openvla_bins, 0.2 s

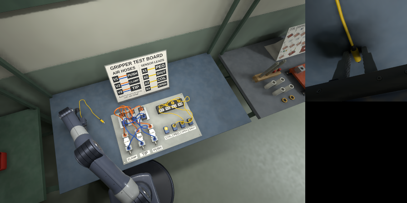R -488 202 1060, 4 57 82, 94 -30 16, 25. Base. Camera 1086, 3 -39 -92

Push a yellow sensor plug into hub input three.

128 128 127 128 128 128 1 128 128 128
